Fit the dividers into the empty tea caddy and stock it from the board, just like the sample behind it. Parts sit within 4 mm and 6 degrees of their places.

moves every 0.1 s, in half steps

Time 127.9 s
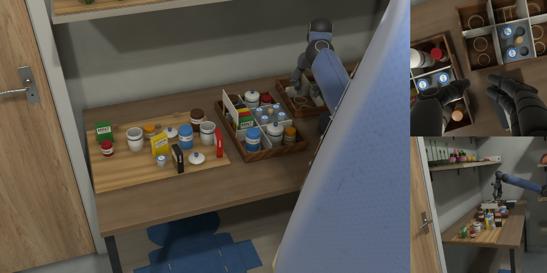C539 R593720588501598518600500497034t500471676i515528678m485528678e615704459

R464490470502462496500
R464490470503462495500
R464490470503462495500
R462490469503462495500
R462490469503462495500e463510473
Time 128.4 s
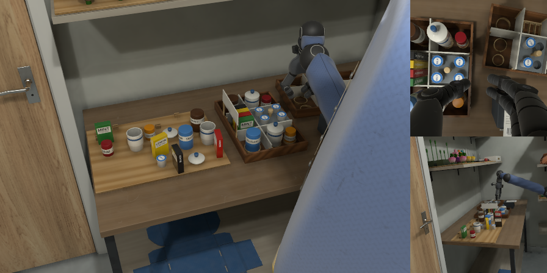C539 R583718581499598521595494531034t500471676i515528678m485528678e611706453

R464490470503462495500e463508476
R461492470502462496500e467506478
R462490471503462495500e474506480
R462490471503462495500
R462490471502462493500
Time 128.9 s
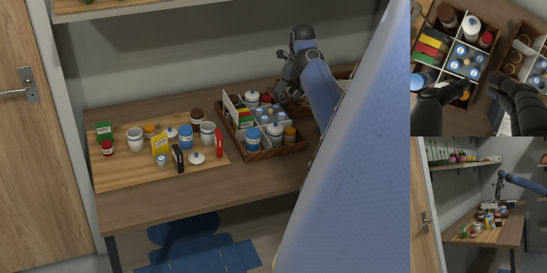C539 R574717575497597523580489558034t500471676i515528678m485528678e604709446

R462490471502462493500
R462492471503462495500
R462490471503462495500
R462490471503462495500
R463490473502462493500
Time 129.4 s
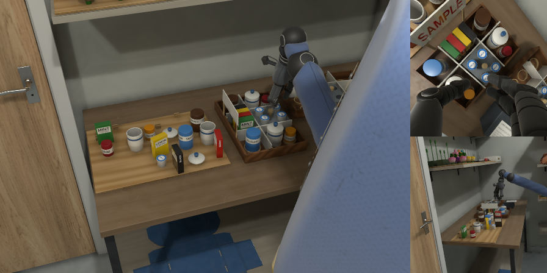C539 R564715568495597524555483582034t500471676i515528678m485528678e599710440

R460490473502462493500
R459490474503462495500
R460492473503462495500
R460490473505462493500
R459490474505462493500
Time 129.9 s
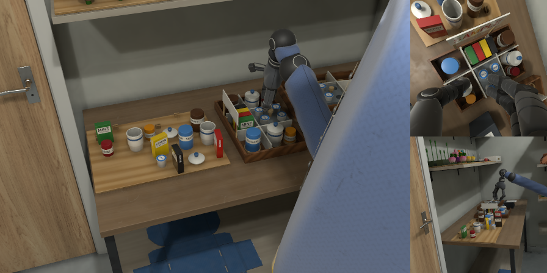C539 R552713561492596525519477595034t500471676i515528678m485528678e593710435

R460490476505462493500
R460490476502462493500
R460490476502462493500
R459490477503464495500
R459490477505464493500
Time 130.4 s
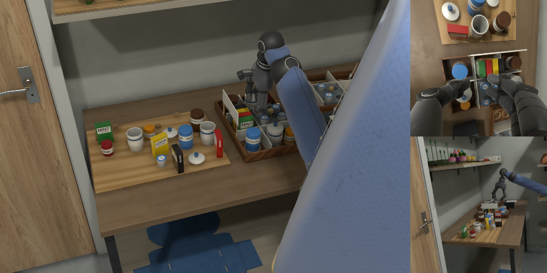C539 R541711555489596525485473595034t500471676i515528678m485528678e587710431

R457490475505462493500
R457490475505462493500
R459490477505462493500
R460490478505462493500e463496489
R459492477503462495500
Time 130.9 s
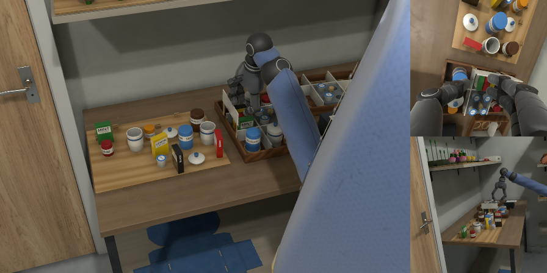C539 R530710550487596526451471582034t500471676i515528678m485528678e581710428

R456490476505462493500
R455490479505462493500
R458490480504462492500
R458490480504462492500
R457490481505462493500
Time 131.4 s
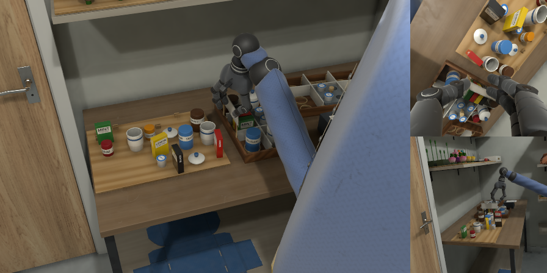C539 R519708545485596525424473559034t500471676i515528678m485528678e573709426

R455490479505464493500
R455488479505464493500
R455490479505462493500
R457490481505462493500
R457490481505462493500
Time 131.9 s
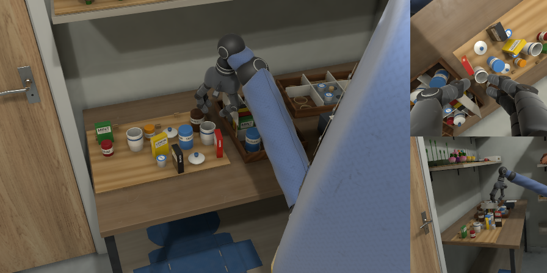C539 R507706540483596524407476529034t500471676i515528678m485528678e566707424

R455490482505462493500
R454490481505462493500
R455492482505462493500e484494505
R455494482505462493500e491496507
R455498482505464493500
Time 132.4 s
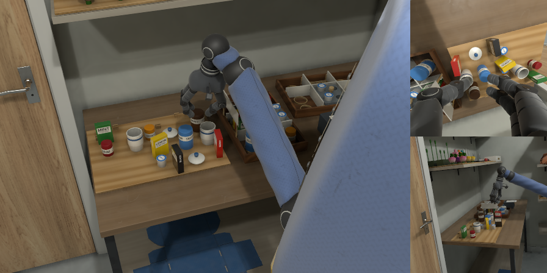C539 R495705536481596522402482495034t500471676i515528678m485528678e561706425

R455500482506464495500
R454500481506462495500e493498508
R455502482505462493500e497498510
R456506484505462493500
R454506483505462493500
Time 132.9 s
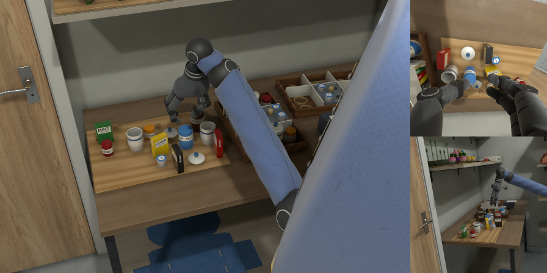C539 R483707532480596520408489461034t500471676i515528678m485528678e559705426

R451508480505462493500
R445512480505464493500
R437524479502468493500
R431534478499474493500
R441542480495484494500
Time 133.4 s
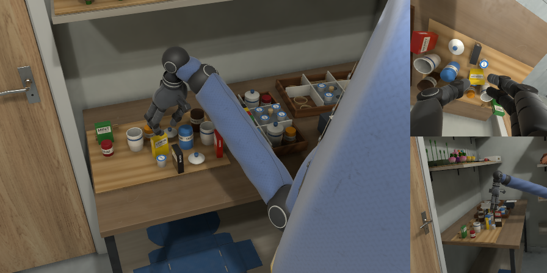C539 R468712528481597517422496438034t500471676i515528678m485528678e554703428

R458542485493494495500
R478526492
hold
hold
hold
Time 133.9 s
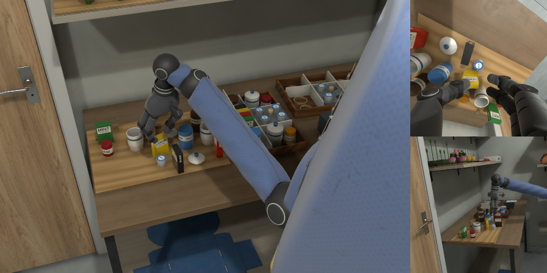C539 R463718526483598513423495436034t500471676i515528678m485528678e553702430

R498532497496500495500
R496566498490500487500
R497580500486500483500
R498572501485500481500
R499558498488500484500
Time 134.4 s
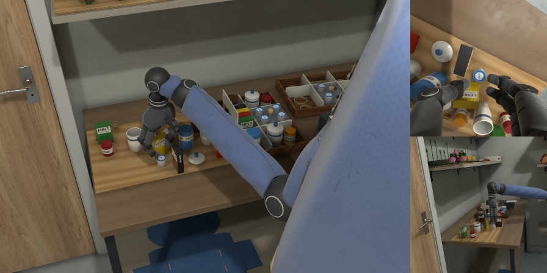C539 R462736526496600503423499437034t500471676i515528678m485528678e552701436

R500540497490500487500
R502520496
hold
hold
hold
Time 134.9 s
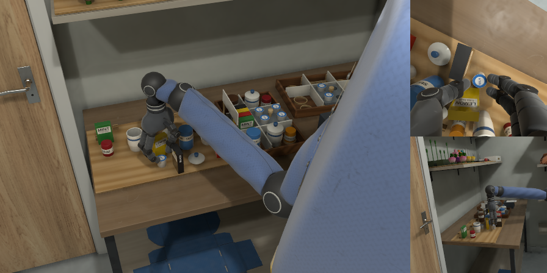C539 R462740526500600500423500437034t500471676i515528678m485528678e551700438

R499504496
R499512496
R500522497
R502528499
R502520499
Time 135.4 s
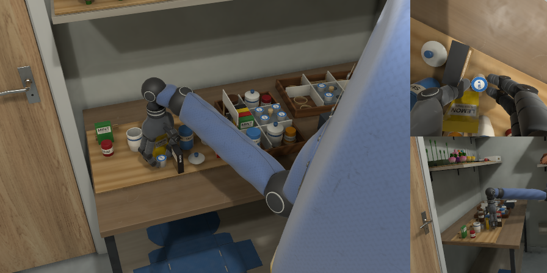C539 R462745526500600500423500437034t500471676i515528678m485528678e553700439

R500506497
hold
Rt500504500i500496500m500496500
Rt500505500i500495500m500495500
Rt500505500i500495500m500495500
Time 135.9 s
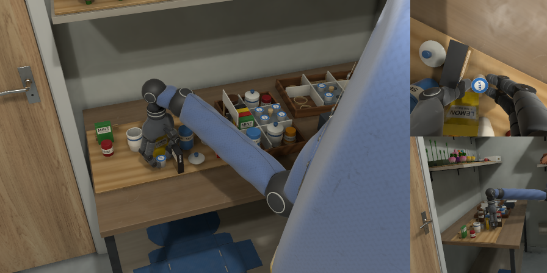C539 R462745526500600500423500437027t500475676i515524678m485524678e554701439

Rt500504500i500495500m500495500
Rt500507498i500495499m500495499
Rt500514494i500489496m500489496
Rt500518492i500486494m500486494
Rt500514494i500488495m500488495
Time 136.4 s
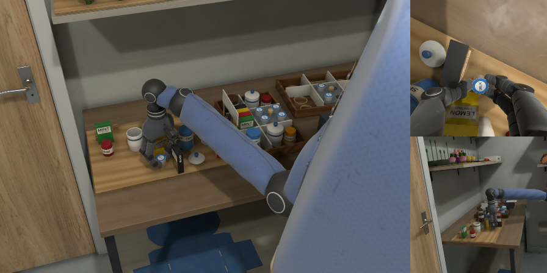C539 R462745526500600500423500437019t500479675i515521677m485520677e554701439

Rt500515495i500487496m500488496
Rt500516494i500487496m500487496
Ri500486496
R500494497
R500478497504500505500
R500458497506500508500
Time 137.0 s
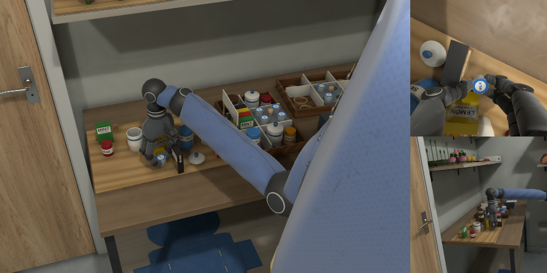C539 R462744526499600501423499437019t500479675i515521678m485520677e554701438

R502434496510500513500t500514495i500488496m500488496
R503416495512500516500
R512414496513500513500t500513495m500489496
R522424498510500510500i500489496
R541434503509498508500
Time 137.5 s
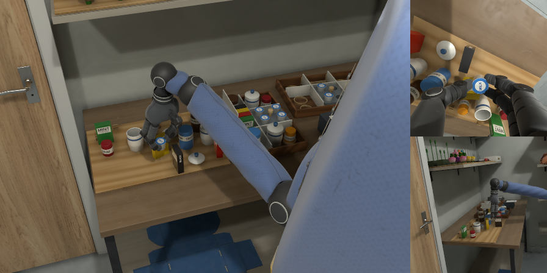C539 R464727526488599510423497436019t500479675i515521678m485520677e555702431

R561442505507498505500t500513496m500490497
R582456506507496502500e522512473
R597470507507494499500e545518480
R610484510506492498500t500512496e558520482
R612494513506490498500t500511496i500490497m500491497
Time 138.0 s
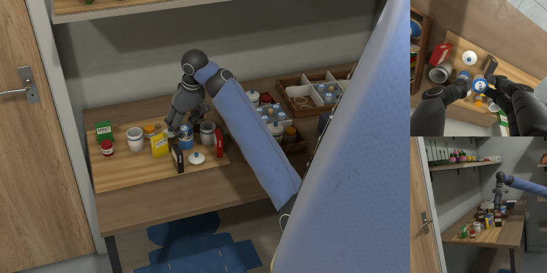C539 R486715529483597516426498433019t500479676i515521678m485520678e562706423

R612500516506488495500t500510496i500491497m500492497
R611502517508490494500e542514482
R611502517507490492500t500509497i500492497e554514490
R613500520505490493500m500493498e544512491
R611498524505490493500t500510497i500491497m500492498e527506492
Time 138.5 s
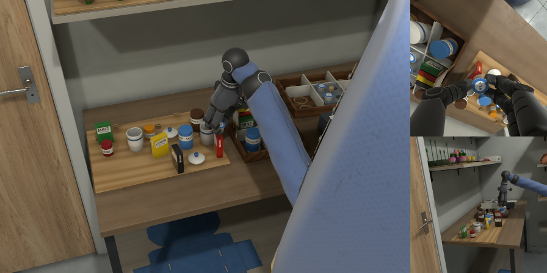C539 R512716533485597519432504426020t500479676i515521678m485520678e571709416

R608500527507490492500e515504496
R608500529505490491500e512502503
R607500532505490491500e512502511
R605500536504490492500e511502520
R604500540504490492500t500508497i500493498m500493498e511502527
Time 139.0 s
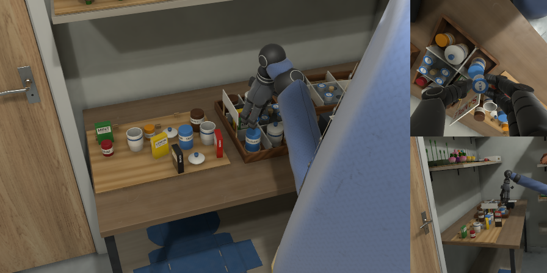C539 R541717541488597522440511421020t500479676i515521678m485520678e572709415

R602498544503490490500m500494498e513502536
R601498547504490489500e515500544
R599498551503490490500e515500552
R598498555503490490500e519498559
R596498559500490490500
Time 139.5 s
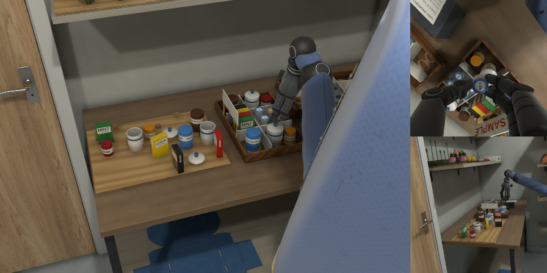C539 R570717556493597522450516415020t500478676i515521678m485521678e573709425

R595498562500490490500
R592498565501490492500
R589498567501490492500
R586498570499490493500
R586496572499490493500
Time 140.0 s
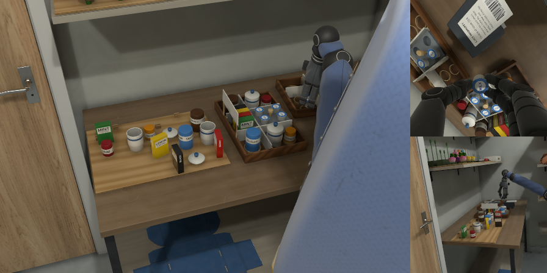C539 R594718574497598521460518410020t500478676i515521678m485521678e578706444

R584496574498490494500
R583498575497490492500
R579498577495490494500e546474594
R582498578496490495500e549470594
R578502579495490497500
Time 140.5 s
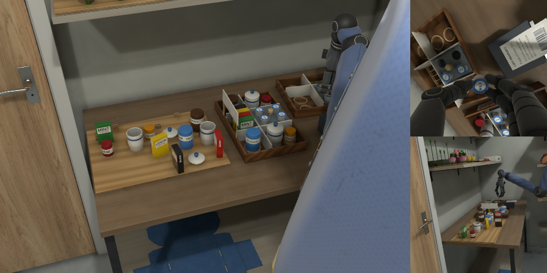C539 R616719594500599517469516406020t500478676i515521678m485521678e588700468

R575510575493492498500
R566526567492496499500
R555540556492498499500
R538548539487498500500
R524548524484500502500
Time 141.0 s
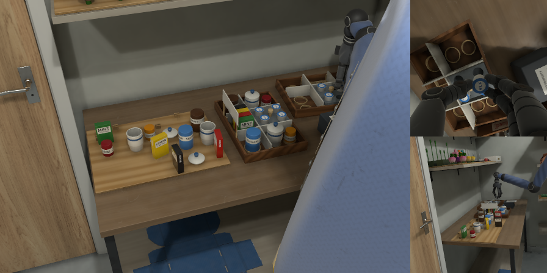C539 R631728611500600506474506404020t500478676i515521678m485521678e603692486

R512540511488500502500
R502530503494500499500
R499514496
R499502496500500500500
hold
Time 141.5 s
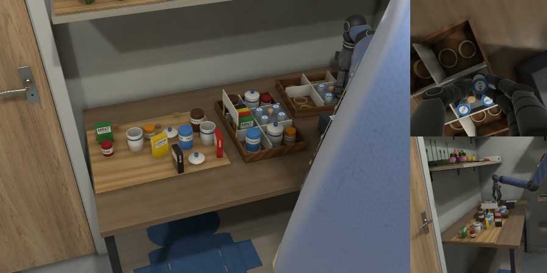C539 R633735613500600500473500404020t500478676i515521678m485521678e607690489

hold
hold
R500498497
R500500497
R500502497
R500504497
